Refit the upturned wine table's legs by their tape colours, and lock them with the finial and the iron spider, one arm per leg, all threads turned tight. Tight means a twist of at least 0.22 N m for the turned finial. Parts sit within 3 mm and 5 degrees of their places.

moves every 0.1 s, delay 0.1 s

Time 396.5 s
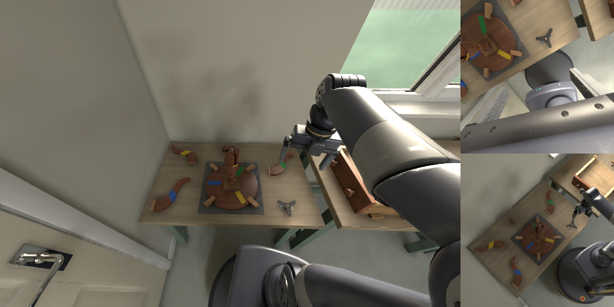C548 R559593330500600500596500473110e546522246

hold
B501503502
B503513507
B505525513
B507537519
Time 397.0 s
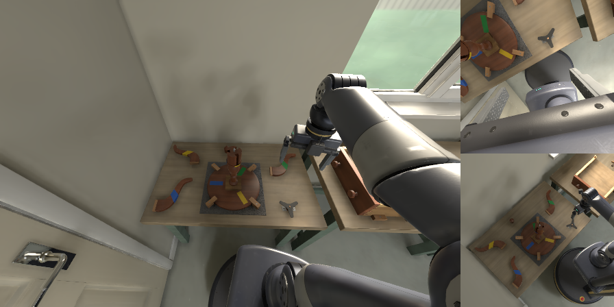C548 R554593332500600500597500475110e542522248

B508547525
B510555530
B510559532
R500500500 B511561533
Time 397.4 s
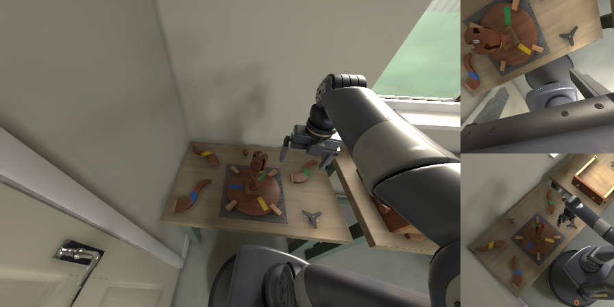C548 R550599332500600500597500476110e540529248

B511562533
B510557531
B509552528
B508544523
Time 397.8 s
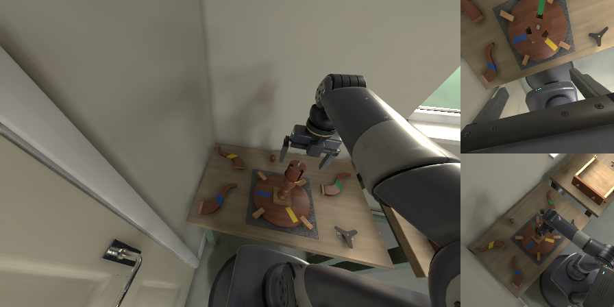C548 R548593330501600500597500477110e539523246

B506534518
B504523513
B502510506
hold
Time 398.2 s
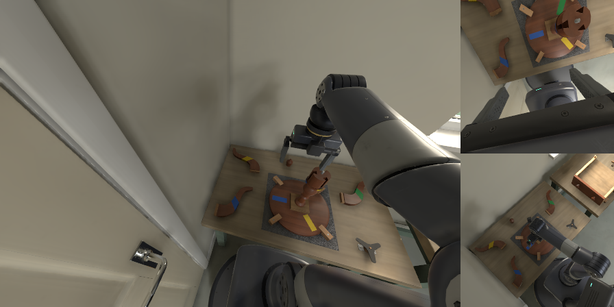C548 R557600331501600500597499474110e545530247

hold
hold
hold
hold
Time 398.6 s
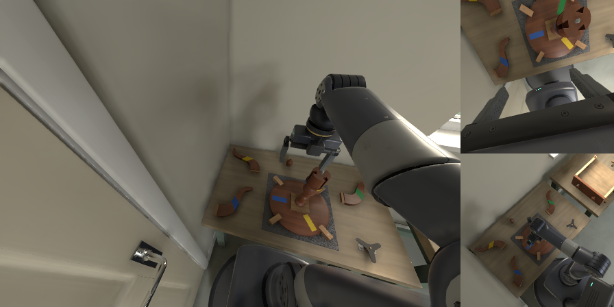C548 R557598325500600500597500474110e545528242

hold
R499507506500500500473
R497515513499499500500
R495522520
R494527526498498501500
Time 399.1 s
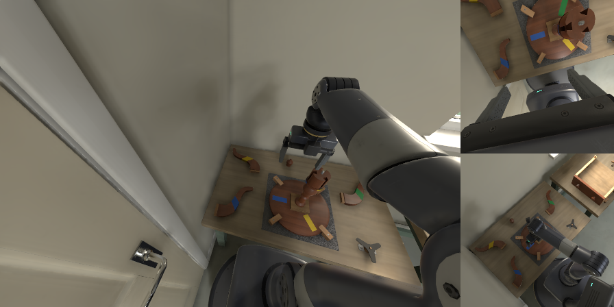C548 R556602329500600499597499475094e546527248

R493532529497498501500
R493536532497498501500
R493536532497497501500
R492537532496497500500
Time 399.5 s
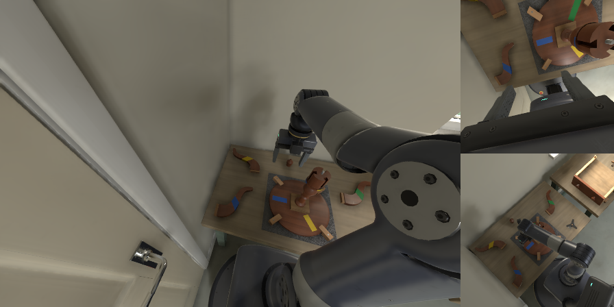C548 R553617342499600494597499478083e547530268

R492537531496497500500
R492538531497498501500
R492538532497498501500
R492536531497497501500
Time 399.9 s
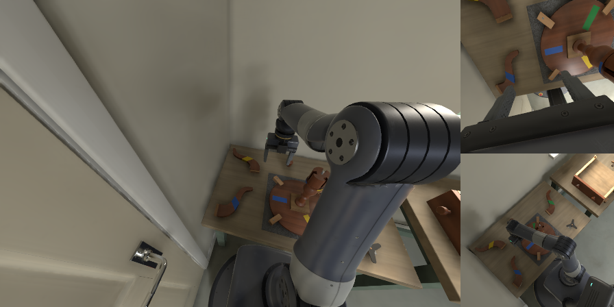C548 R549634356499599488598499482083e547538290

R492537531497497501500
R492537532497498501500
R492535532498498501500
R492534532498498500500
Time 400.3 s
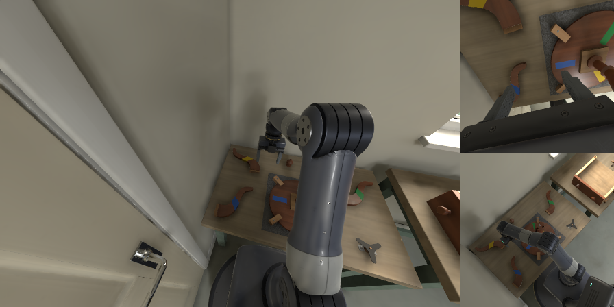C548 R545651370498598482599499486083e546552309

R492534534498498500500
R492535535
R492536534500499501500
R492535531500499501500
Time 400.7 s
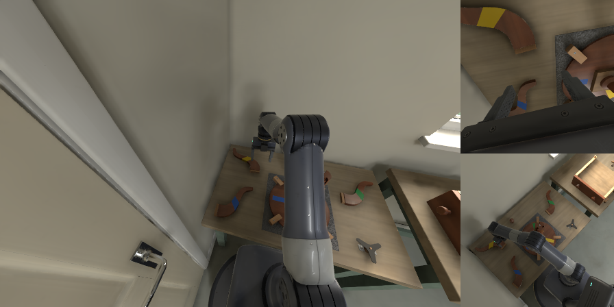C548 R541667385499598479599499488083e544571324

R493534526
R495531520
R497526511501500501500
R499520504
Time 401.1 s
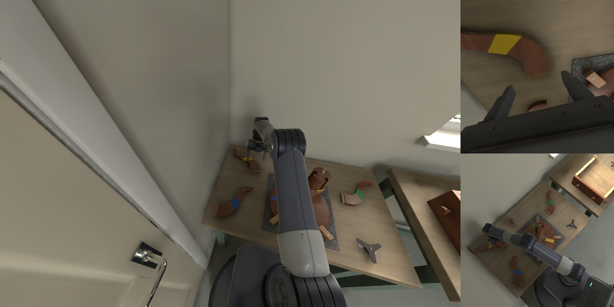C548 R540680400498598479599500489083e544585337

R500510501
hold
hold
hold
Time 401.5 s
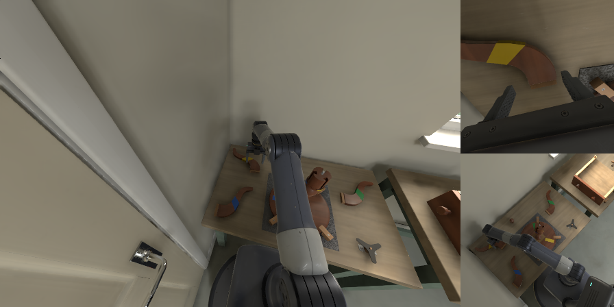C548 R539684401497598479599500489083e544587338

hold
hold
hold
R501498498
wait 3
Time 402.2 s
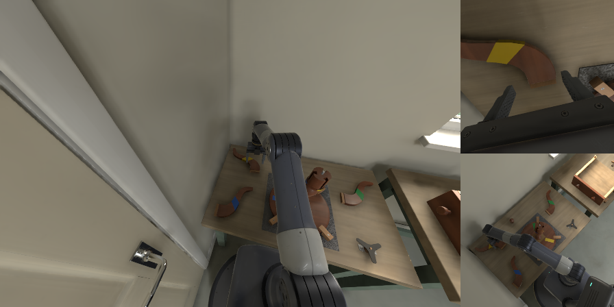C547 R539684401497598479599500489083e544587337

R504506497
R506514494
R505518494500499500500
R502518496
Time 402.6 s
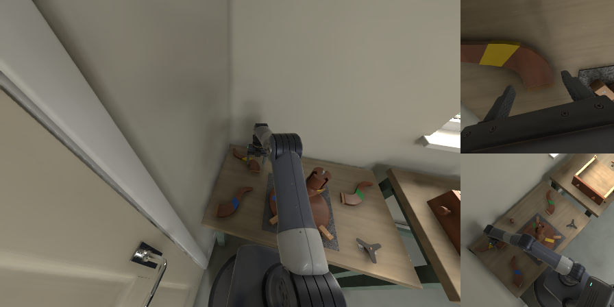C547 R541689399498598479599500489083e544588338

R501517497
R500515497
R500510498
R500506498
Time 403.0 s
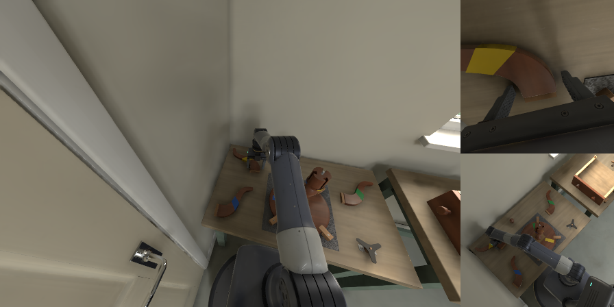C547 R541696398498598479599500490083e544592339

hold
hold
R501499499500500500460
R501500499500500500460
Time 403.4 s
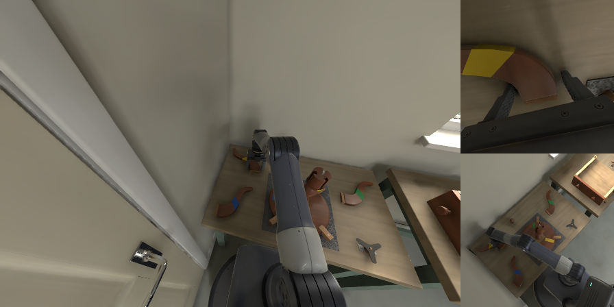C547 R541696398498598479599500490081e544592339

R500500500500500500460
R499500500500500500460
R500500499500500500460
R500500499501500500490
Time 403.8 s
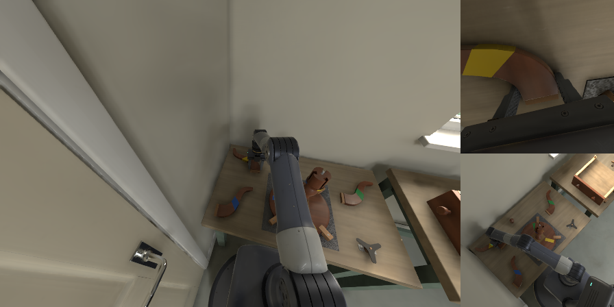C548 R540698394498598479599500490062e543595335

R500500499501500500490
R500500499500500500490
hold
hold
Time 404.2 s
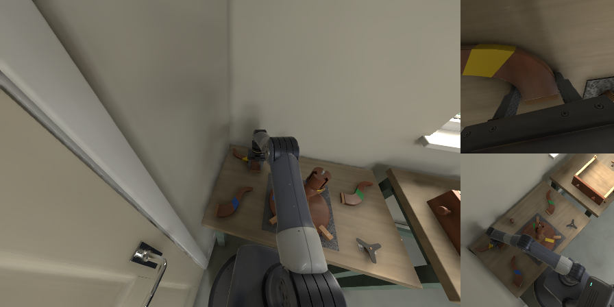C548 R540698394498598479599500490061e543594335

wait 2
R501493499
R501485499501501500500
R502473498504503501500
R505466497507506503500
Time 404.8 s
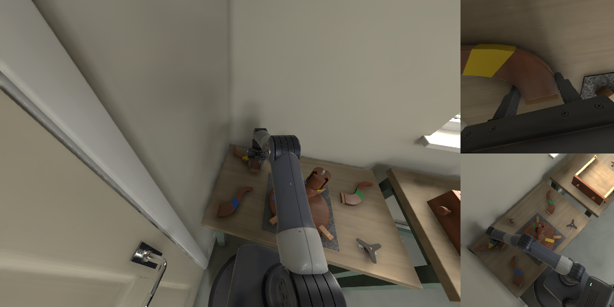C548 R541690398497598482599500487061e545586337

R507468495509509504500
R509473492511512504500
R510477490513513504500
R509479489513513504500
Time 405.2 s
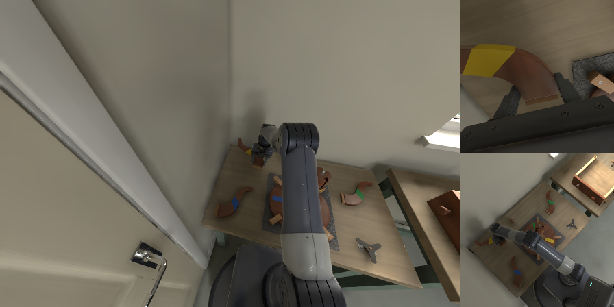C548 R545678396490599499596509472061e549568328

R509479488512513503500
R510478487512513503500
R510478486513513503500
R510477486513513502500
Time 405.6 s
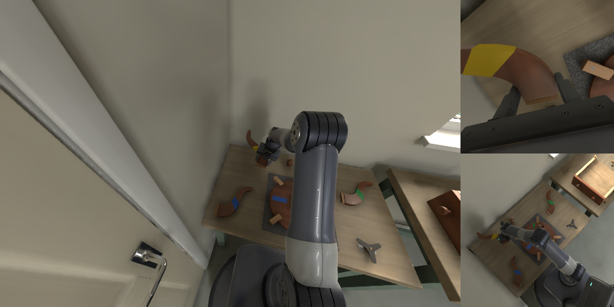C548 R548671386487597520588521456061e551555312

R509476485512513501500
R509475485512513501500
R510475485513514502500
R511474484513513501500
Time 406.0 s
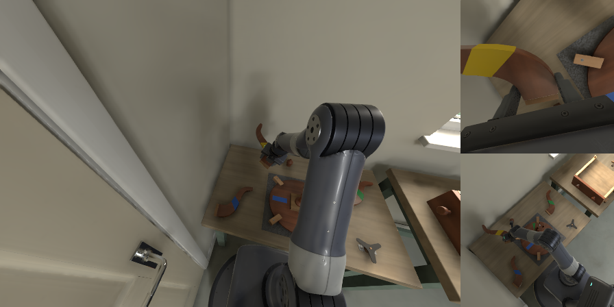C548 R552660380491591541577532444061e551544299

R510473484513513501500
R510472484514513501500
R511472484514512500500
R511471484513512500500
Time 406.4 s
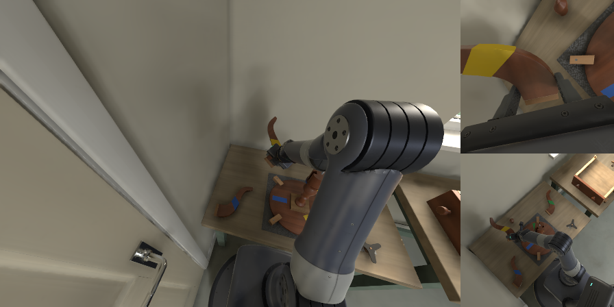C548 R556648373500580559565545439061e550536284

R511471484513513500500
R511471483514513500500
R512473482514512500500
R513473482514512501500
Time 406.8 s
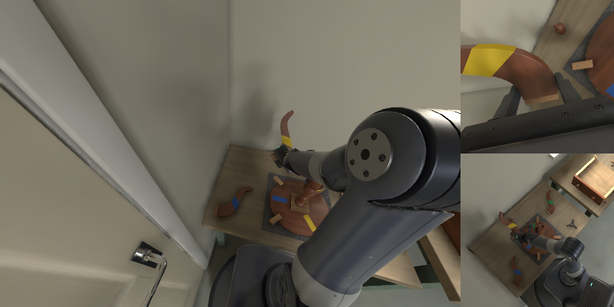C548 R561636366512567573553558438061e548530270

R514473482514512501500
R514474481513513501500
R514476480513513501500
R515477481513512501500
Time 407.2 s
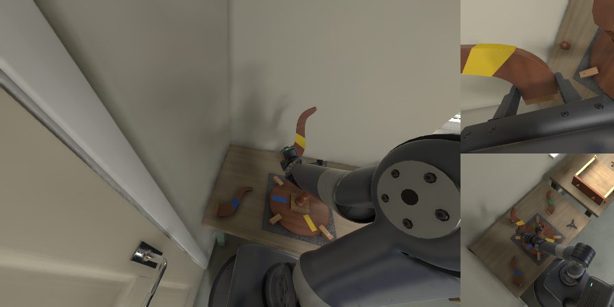C548 R567624358526551582540572443061e547528257

R516478481513513501500
R516479480513514501500
R516481480513513501500
R517483481512513502500
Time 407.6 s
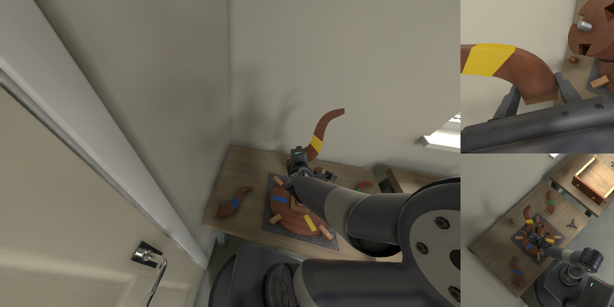C548 R573615350542535584528583452061e546527249

R518484481512514503500
R517486481512514502500
R517488481512514502500
R518489482512514502500
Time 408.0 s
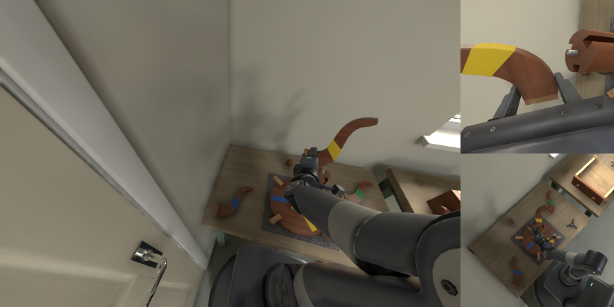C548 R581609341558522579515592463061e546527245

R517492482511515502500
R517493482510515502500
R516495482510515502500
R515497482511515502500
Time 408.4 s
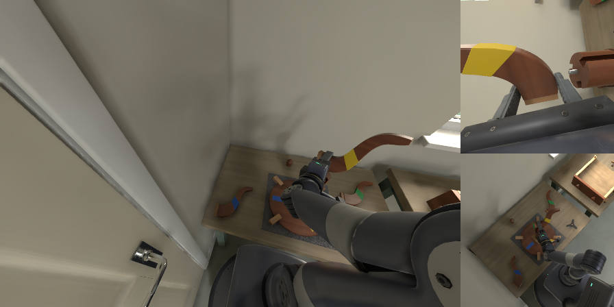C548 R588606333574512567505597477061e546527248

R514499482510515501500
R513502482509515500500
R511508483509514500500
R508514485508512499500
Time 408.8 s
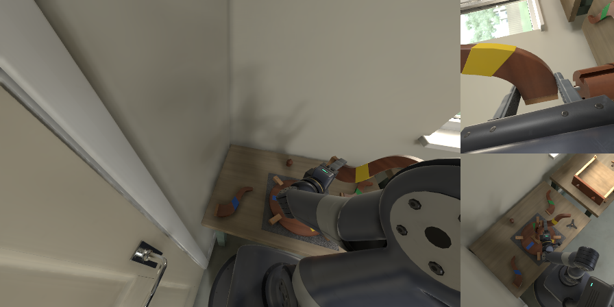C548 R594607325586504550500600491061e545528259

R504518490504507499500
R502518496
R501512499500501500500
hold
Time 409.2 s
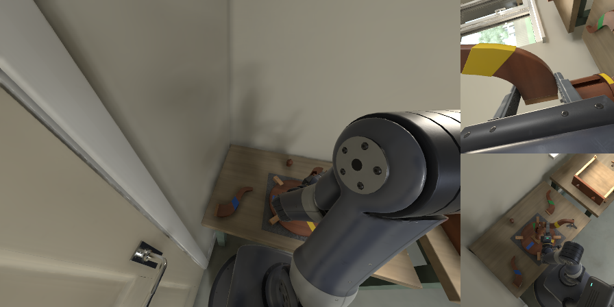C548 R595614323590501544501600495061e544531274

hold
hold
hold
hold
R500501500
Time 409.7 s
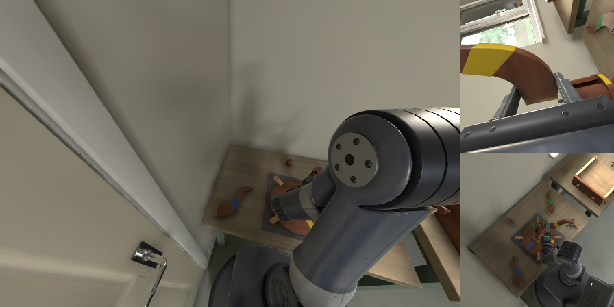C548 R595614323590501544501600495061e544532274

hold
R501500500
hold
hold
R500500500
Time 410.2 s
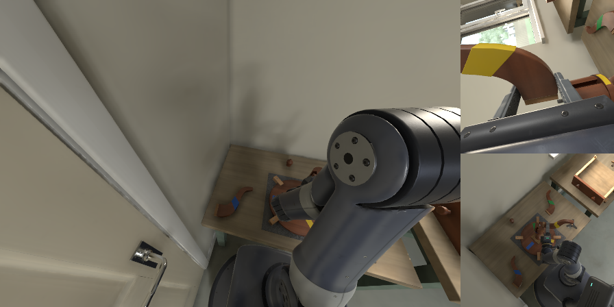C548 R595614323590501544501600495061e544532275

R500501500
R501503500499499499500
R501504500
R501504500499499499500
R501503500499500500500
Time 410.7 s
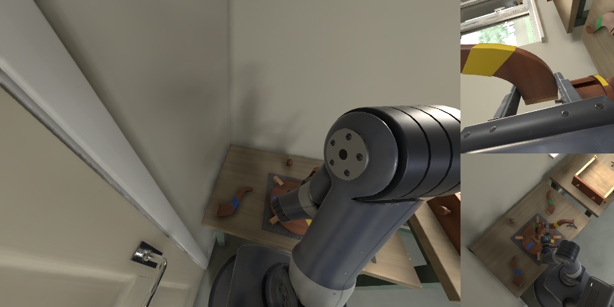C548 R595616323589501545502600494061e544533278

R501504499
R501504499
R501504500
R500504500
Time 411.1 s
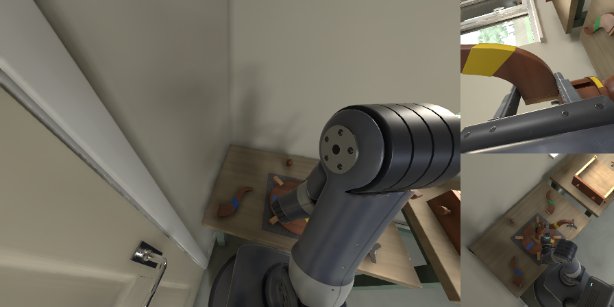C548 R595618323589501545502600493061e544534281

R500504500
R501504500
R501504499
R500504499
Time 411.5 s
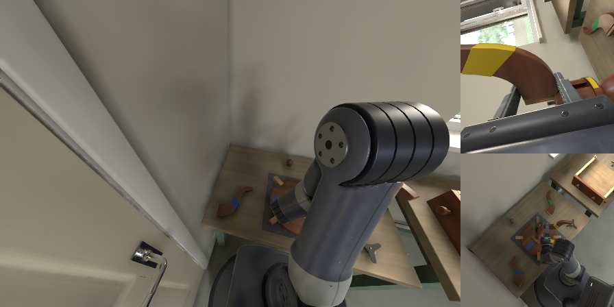C548 R595620323589501545502600493061e543535284

R500504500
R501504500
R501504500
R500504500
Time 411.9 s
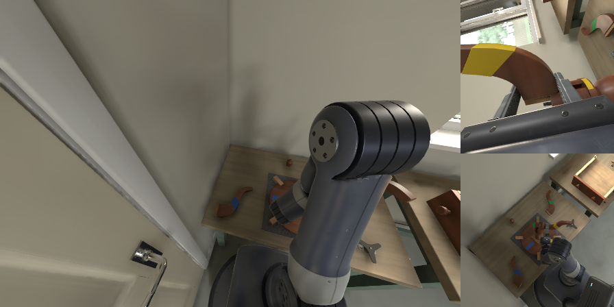C548 R595622323589501545502600493061e543537287

R500504500
R501504500
R501505500
R501505500
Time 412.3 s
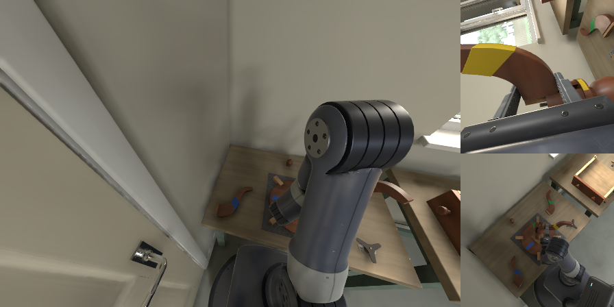C548 R595623323589501545502600493061e543538291

R501505500
R501505500
R501505500
R500505500
